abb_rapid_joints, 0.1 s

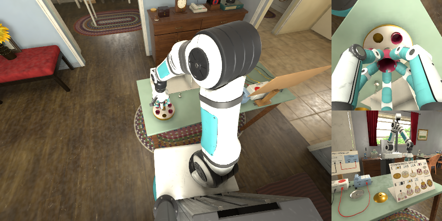R joints -20 19 120 0 40 19, 481 156 159, 1 0 -100, 100 2 1, 29, tips 0 -22 146, 21 -7 146, 13 18 146, -13 18 146, -21 -7 146. Torso joints 685. Base. Camera 9 179 837, 52 -6 -85, -12 -99 0
MoveAbsJ [-20.1,19.1,120.2,0.2,40.0,18.9], vmax, fine, tool0;
g_MoveTo 28.6;
Set_thumb [0.0,-21.8,145.9];
Set_index [21.0,-7.1,146.0];
Set_middle [13.3,18.2,146.5];
Set_ring [-13.1,18.5,145.6];
Set_little [-20.8,-6.5,146.4];
Set_torso [685.1];
Set_base [0.0,0.0,0.0];

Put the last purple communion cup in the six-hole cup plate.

MoveAbsJ [-18.6,22.1,123.9,0.3,34.1,19.3], vmax, fine, tool0;
g_MoveTo 13.8;
Set_thumb [0.0,-18.3,144.4];
Set_index [15.9,-5.4,143.6];
Set_middle [8.6,12.7,143.3];
Set_ring [-9.1,13.4,142.7];
Set_little [-14.0,-4.7,143.2];
